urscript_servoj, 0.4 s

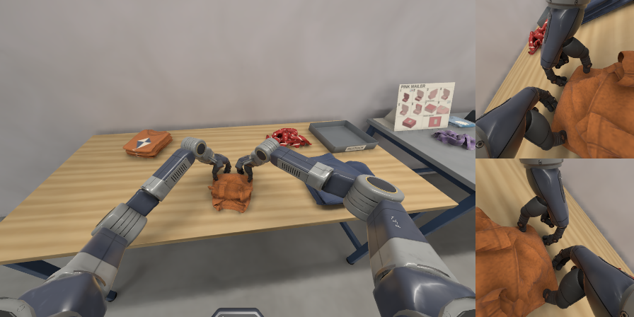R joints 19 76 -85 63 68 -54 13, 632 -35 842, -4 -3 -100, 84 55 -5, 47, tips 15 16 124, 23 77 125, 6 78 125, -10 40 66, -21 39 59. L joints 18 61 -55 60 54 -69 -13, 640 76 842, -4 4 -100, -75 65 6, 47, tips 16 -16 124, 24 -78 125, 6 -78 125, -10 -40 66, -22 -39 60. Torso joints 516. Base. Head 0 40. Camera 120 0 1386, 76 0 -65, 0 -100 0
servoj([0.3378, 1.3294, -1.4890, 1.1078, 1.1878, -0.9511, 0.2275]) # right
rq_move(131) # right
set_thumb([0.015, 0.016, 0.124]) # right
set_index([0.023, 0.077, 0.125]) # right
set_middle([0.006, 0.078, 0.125]) # right
set_ring([-0.010, 0.040, 0.066]) # right
set_little([-0.021, 0.039, 0.059]) # right
servoj([0.3149, 1.0716, -0.9548, 1.0533, 0.9488, -1.1971, -0.2310]) # left
rq_move(130) # left
set_thumb([0.016, -0.016, 0.124]) # left
set_index([0.024, -0.078, 0.125]) # left
set_middle([0.006, -0.078, 0.125]) # left
set_ring([-0.010, -0.040, 0.066]) # left
set_little([-0.022, -0.039, 0.060]) # left
set_torso([0.516])
set_base([0.000, 0.000, 0.0000])
set_head([-0.0013, 0.7006])

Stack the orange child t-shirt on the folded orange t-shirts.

servoj([0.3374, 1.3278, -1.4893, 1.1066, 1.1868, -0.9489, 0.2266]) # right
rq_move(129) # right
set_thumb([0.015, 0.015, 0.124]) # right
set_ring([-0.010, 0.040, 0.065]) # right
set_little([-0.021, 0.039, 0.060]) # right
servoj([0.3154, 1.0657, -0.9558, 1.0526, 0.9463, -1.1914, -0.2332]) # left
rq_move(129) # left
set_thumb([0.016, -0.016, 0.125]) # left
set_little([-0.021, -0.039, 0.060]) # left
set_base([0.000, 0.000, -0.0001])
